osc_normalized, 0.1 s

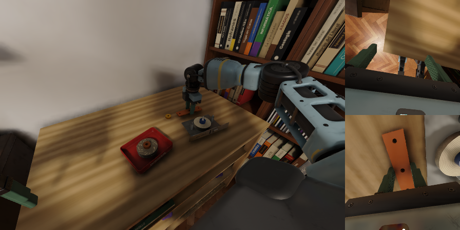R 613 -446 24, 1 0 -100, -98 18 -1, 36. L 441 193 159, 0 0 -100, 0 -100 0, 110. Base. Head -35 40. Camera 213 -49 445, 63 -44 -64, -57 -82 0

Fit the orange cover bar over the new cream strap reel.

[-0.026, -0.002, 0.115, 0.000, 0.000, 0.000, 1.00, 0.000, 0.000, 0.000, 0.000, 0.000, 0.000, -1.00, 0.000, 0.000, 0.000, 0.000, 0.000]
